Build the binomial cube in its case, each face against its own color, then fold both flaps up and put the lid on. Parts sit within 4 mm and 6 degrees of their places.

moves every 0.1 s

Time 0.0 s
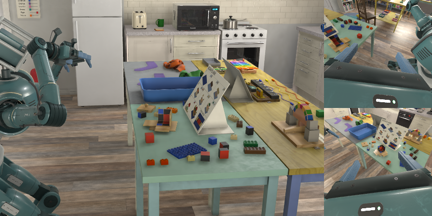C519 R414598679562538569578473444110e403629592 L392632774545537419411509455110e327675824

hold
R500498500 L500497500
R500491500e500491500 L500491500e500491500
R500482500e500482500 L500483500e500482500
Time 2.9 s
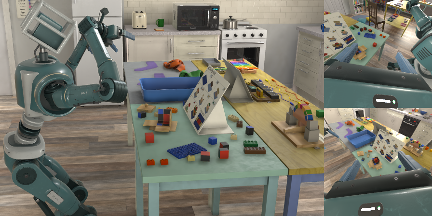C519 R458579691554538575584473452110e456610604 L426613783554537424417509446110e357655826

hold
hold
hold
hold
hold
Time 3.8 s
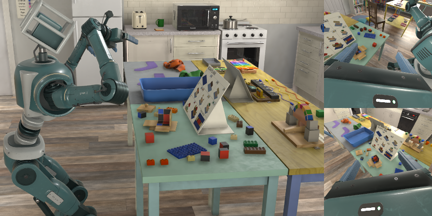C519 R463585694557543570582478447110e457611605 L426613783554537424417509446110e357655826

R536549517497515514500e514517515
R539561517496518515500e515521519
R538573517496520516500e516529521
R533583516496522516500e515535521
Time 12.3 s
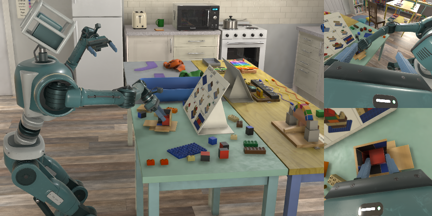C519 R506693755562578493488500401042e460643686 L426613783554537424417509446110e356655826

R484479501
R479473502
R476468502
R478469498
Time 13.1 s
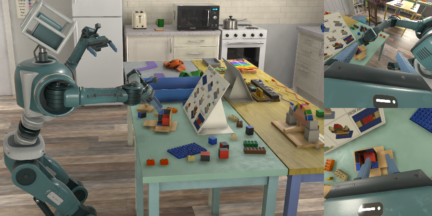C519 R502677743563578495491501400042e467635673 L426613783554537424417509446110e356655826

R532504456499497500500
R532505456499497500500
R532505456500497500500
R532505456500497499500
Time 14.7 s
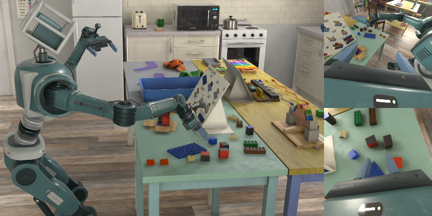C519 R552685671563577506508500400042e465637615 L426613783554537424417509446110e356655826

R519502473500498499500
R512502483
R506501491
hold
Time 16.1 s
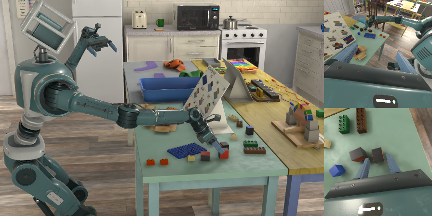C519 R568696662564577505507500400047e467642624 L426613783554537424417509446110e356655826

R510512501
hold
R502502500
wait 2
R500500500500500500477
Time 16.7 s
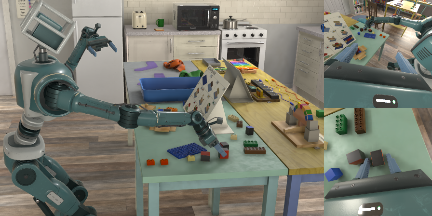C519 R570699662564577505507500400047e468644628 L426613783554537424417509446110e356655826

hold
hold
hold
hold
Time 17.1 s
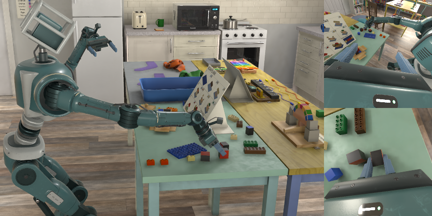C519 R570699662564577505507500400029e468644628 L426613783554537424417509446110e356655826

hold
R500498500500500500494
R500492500
R500483501
R498470502
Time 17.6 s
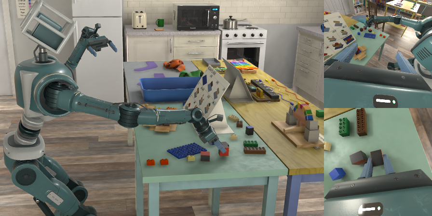C519 R570694662564577505507500400029e468643628 L426613783554537424417509446110e356655826

R495462505
R484466516500501500500e500481490
R472477529500502500500
R464488537499503500500
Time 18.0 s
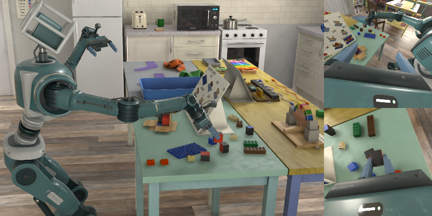C519 R562682671564576504505500400029e468636623 L426613783554537424417509446110e356655826

R461493541500503501500
R460496542500503501500
R460497542500503500500
R460497542500503500500
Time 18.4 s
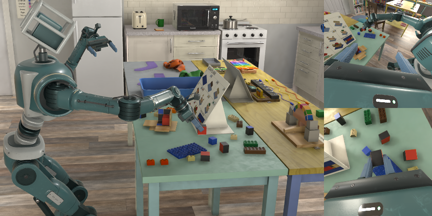C519 R546680689565576500501500400029e469635626 L426613783554537424417509446110e356655826

R461497541500503500500
R460496542500503500500e505498523
R461497542e505495526
R461496542500502501500
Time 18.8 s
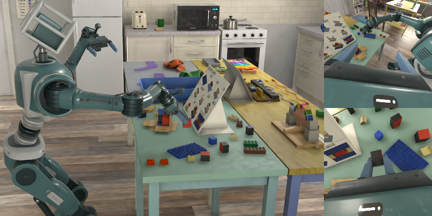C519 R530679706565576498497500400029e471634635 L426613783554537424417509446110e356655826

R461496541500503501500
R460496542500503500500
R461497541500503500500
R460497542500503500500
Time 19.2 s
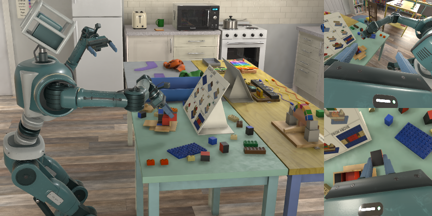C519 R513677724564577495492500400029e472634650 L426613783554537424417509446110e356655826

R461497541500503501500
R463497539500503500500
R467497534500502500500
R475498526500501500500
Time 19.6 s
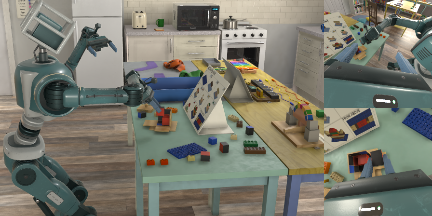C519 R499676739564577493489500401029e469634667 L426613783554537424417509446110e356655826

R484498517501501500500
R492499509
hold
hold
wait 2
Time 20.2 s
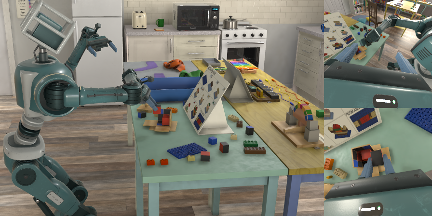C519 R496676743564577493488501401029e467634672 L426613783554537424417509446110e356655826

R503505500
R506512500
R510522501
R513528502
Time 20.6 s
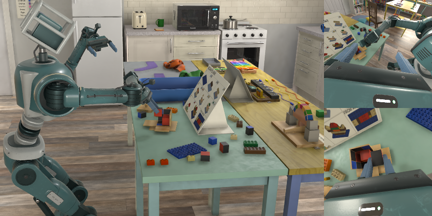C519 R498681743564577493488500401029e467637672 L426613783554537424417509446110e356655826

R514529501500500500500
R514526500
R514521501
R513517503
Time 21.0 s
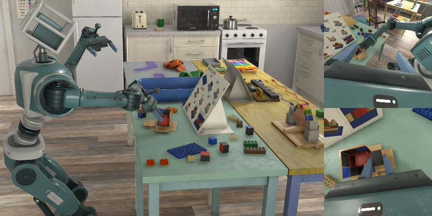C519 R504691743564576492488500401029e466642673 L426613783554537424417509446110e356655826

R509510507
R505504511
R503502512500500500500
R503503508
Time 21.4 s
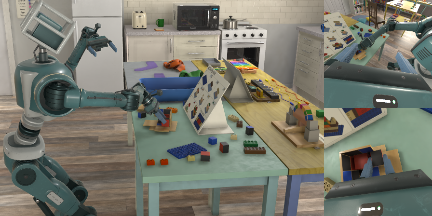C519 R507695747564577492488500401029e464643677 L426613783554537424417509446110e356655826

R502502504
hold
hold
hold
R500500500500500500510
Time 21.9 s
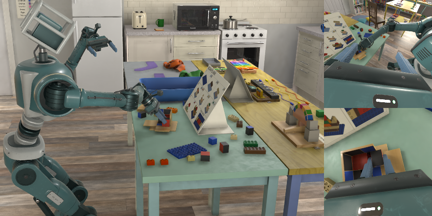C519 R508695748564577492488500401029e464643678 L426613783554537424417509446110e356655826

R500500500500500500504
hold
hold
R497497500
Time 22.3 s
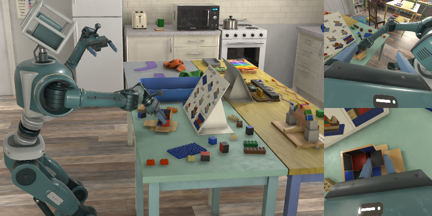C519 R508695748564577492488500401033e464643678 L426613783554537424417509446110e356655826

R492491500
R487482500
R482473499
R490475489500498500500
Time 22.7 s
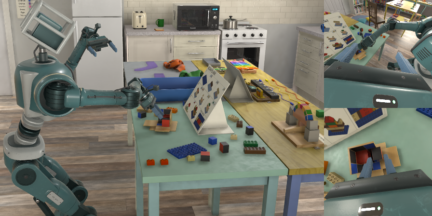C519 R501687748564577493488500401033e465640678 L426613783554537424417509446110e356655826

R510484473500496500500
R528494461500495499500
R536499457500494499500
R537501458500493499500
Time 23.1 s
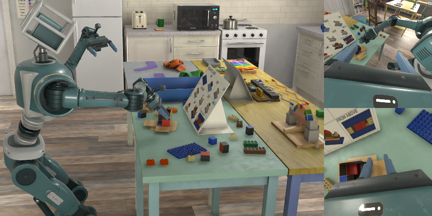C519 R512684732565576498496501400033e470638661 L426613783554537424417509446110e356655826

R537501458500494499500e506495455
R538502458500494499500
R538501458500494499500
R536502458500494499500
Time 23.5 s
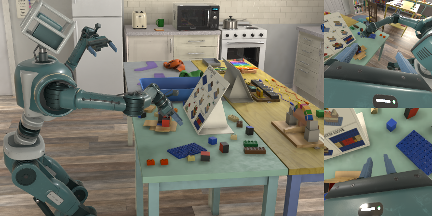C519 R528685714566575504505501400033e471637643 L426613783554537424417509446110e356655826

R537502457500494499500
R537502458500493499500
R537502458500493499500
R537501458500494499500e494496474
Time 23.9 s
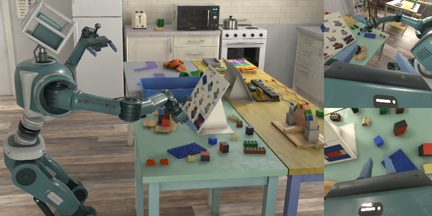C519 R543685696566574510515501401033e469637628 L426613783554537424417509446110e356655826

R538501458500494499500
R536501460500494499500
R532502463500495499500
R527501469500496499500
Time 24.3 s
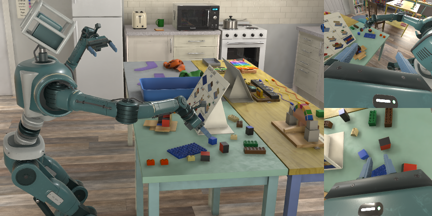C519 R557686680566573516523500403033e467636621 L426613783554537424417509446110e356655826

R520500477500496499500
R511501487
hold
R501500500
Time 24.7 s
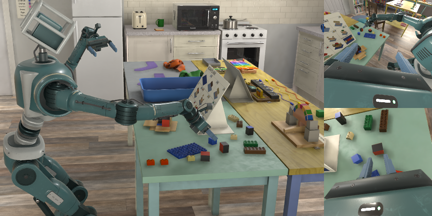C519 R561686675566573518525500403033e466637619 L426613783554537424417509446110e356655826

hold
hold
hold
R504505501500500500524
R509510503
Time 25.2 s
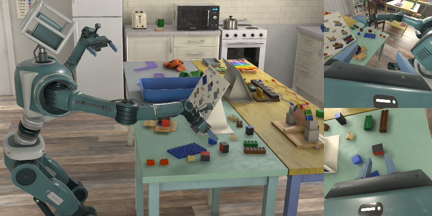C519 R562687675566573517525500403041e467637620 L426613783554537424417509446110e356655826

R515517504
R519520505
R520521505
R518518505500499500500
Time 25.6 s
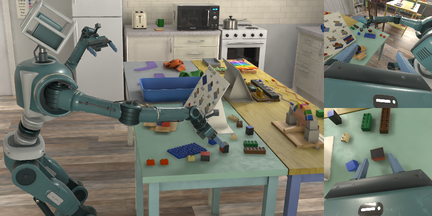C519 R570695677566573518525500403057e469641630 L426613783554537424417509446110e356655826

R514515504
R510511503500500500500
R505506502
hold
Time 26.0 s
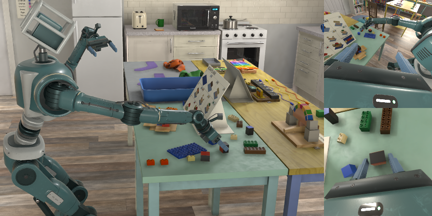C519 R573699678566573518526500403057e470645639 L426613783554537424417509446110e356655826

hold
R500500500500500500477
hold
hold
hold
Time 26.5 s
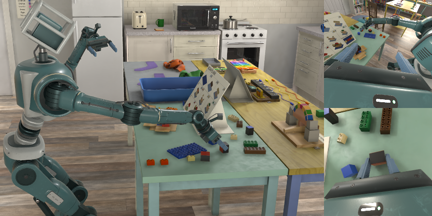C519 R573699678566573518526500403039e470645639 L426613783554537424417509446110e356655826

hold
hold
R500499500500500500494
R501492499
R501483499
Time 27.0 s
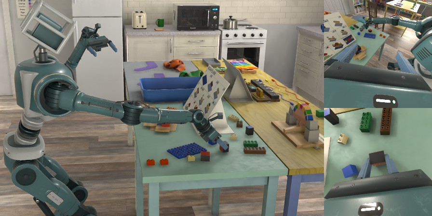C519 R574697678566573518526500403038e470644638 L426613783554537424417509446110e356655826

R500470500
R500461500
R500455500
R500452500
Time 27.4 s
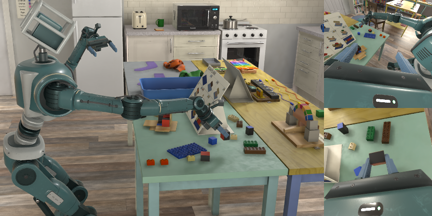C519 R573681678566573518526500403038e470637635 L426613783554537424417509446110e356655826

R500453501
R497454502
R486464512500502500500
R474477523499504500500
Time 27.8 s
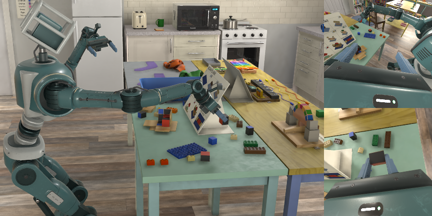C519 R570664681566573517524501403038e470629633 L426613783554537424417509446110e356655826

R464492533499505500500e498488493
R460502536500505500500
R459507537500505500500
R458507537500505500500
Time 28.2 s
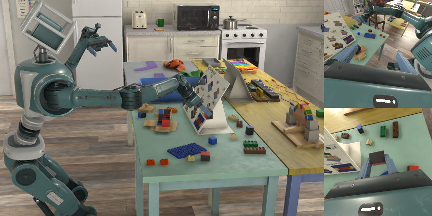C519 R554665696567573511517500401038e470626631 L426613783554537424417509446110e356655826

R458507537500505500500
R459507537501505501500
R459507537501505501500
R458507538500506500500
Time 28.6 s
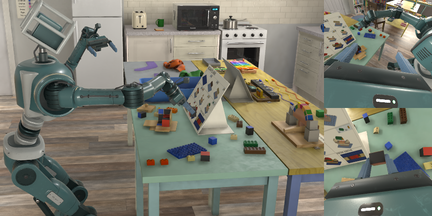C519 R536667712568573507510500400038e471626638 L426613783554537424417509446110e356655826

R458507537500506500500e502498531
R459507537500505501500
R459506537500505501500
R459507537500505500500
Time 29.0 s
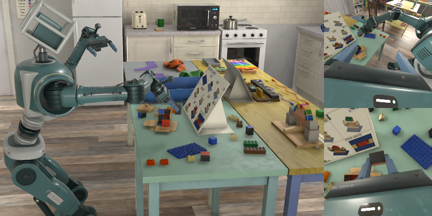C519 R519670728568573501502500400038e472626651 L426613783554537424417509446110e356655826

R458506538500505500500
R458507537500506500500
R458507537500506500500
R459507536500505500500
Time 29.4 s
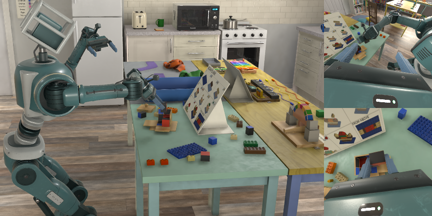C519 R502673744568573496494500400038e468628669 L426613783554537424417509446110e356655826

R462505534500504500500
R466505531500504501500
R475504523500503501500
R483503515500502500500
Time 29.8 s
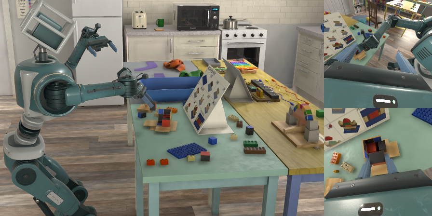C519 R490675755567574492488500401038e462630685 L426613783554537424417509446110e356655826

R492502508
R497501503
R500500500
hold
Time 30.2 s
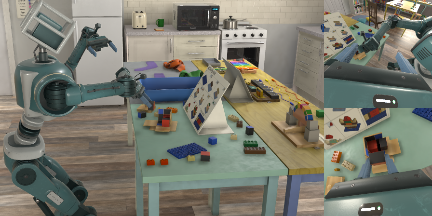C519 R488675757567573492488500401038e460630687 L426613783554537424417509446110e356655826

hold
hold
R503505500
R506513500
R510522500
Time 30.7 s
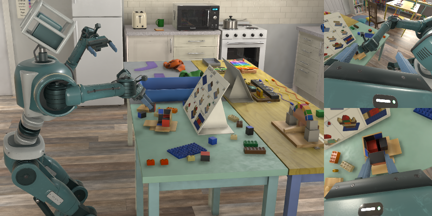C519 R490679757568573492488500401038e460631687 L426613783554537424417509446110e356655826

R512528501
R514529500
R515526499
R514521499
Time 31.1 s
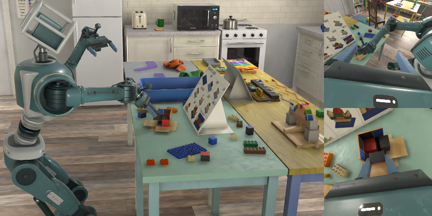C519 R496690756568573492488500401038e460637687 L426613783554537424417509446110e356655826

R512517499
R510512500
R507508500
R503504500
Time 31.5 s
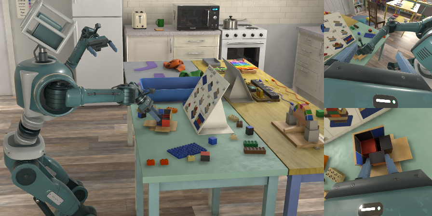C519 R500695756568573492488500401038e459640687 L426613783554537424417509446110e356655826

hold
hold
hold
R500500500500500500510
R500500500500500500504
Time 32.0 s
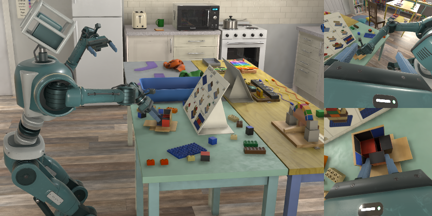C519 R500695756568573492488500401044e459640687 L426613783554537424417509446110e356655826

hold
hold
R498497500
R493492501
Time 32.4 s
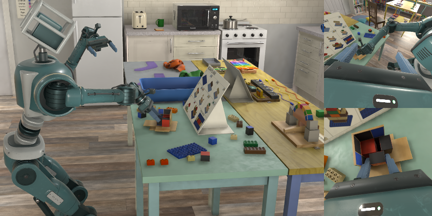C519 R500695756568573492488500401042e460640687 L426613783554537424417509446110e356655826

R487485501
R480478502
R480470502
R483461502
